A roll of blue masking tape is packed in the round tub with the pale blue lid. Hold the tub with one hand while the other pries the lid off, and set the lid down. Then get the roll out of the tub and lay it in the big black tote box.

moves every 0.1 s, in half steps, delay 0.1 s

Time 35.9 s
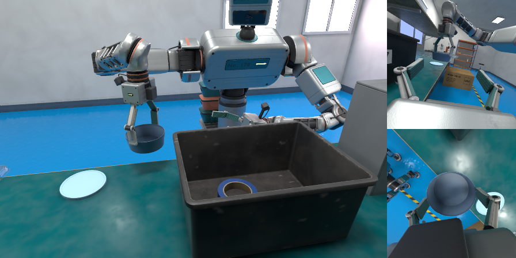C526 R453591419501600501465501406128e410545488 L520594454405479475475500597144e661613501

R460542381
R479546371
R492546364
R497548361
R501548371
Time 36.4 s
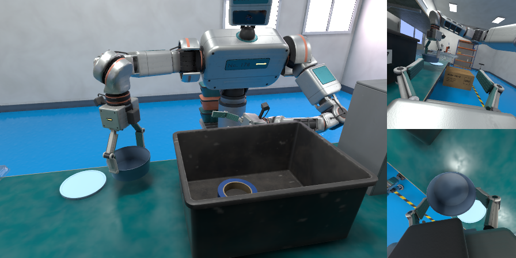C526 R447600393501600502465502406128e423546472 L520594454405479475475500597144e661613501

R503546390
R504544419
R504540451
R503536475
R503528489
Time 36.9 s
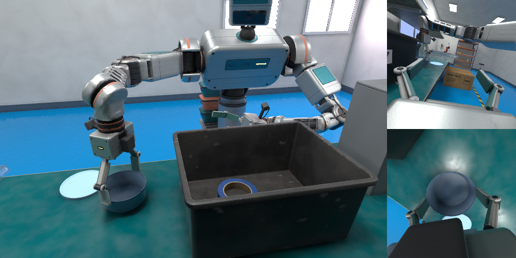C526 R447609377500600501465500406128e437549460 L520594454405479475475500597144e661613501

R504518496
hold
R503506500500500500516
R501506499501500499500
hold
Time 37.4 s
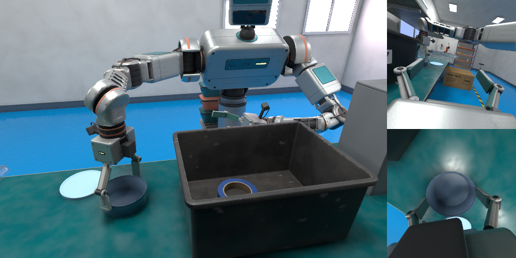C526 R447612376500600500465500406144e437551460 L520594454405479475475500597144e661613501

hold
hold
hold
hold
R500486500
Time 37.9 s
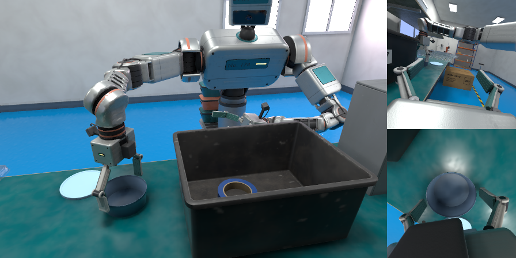C526 R447612376500600500465500406144e438550460 L520594454405479475475500597144e661613501

R501470501
R500440506
R499416513
R496394524
R494384534
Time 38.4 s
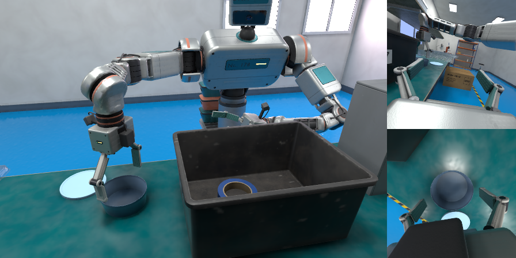C526 R447599378500600500465500406144e437544461 L520594454405479476475500597144e661613501

R493384541
R493394541
R496414535
R496438527
R497464514
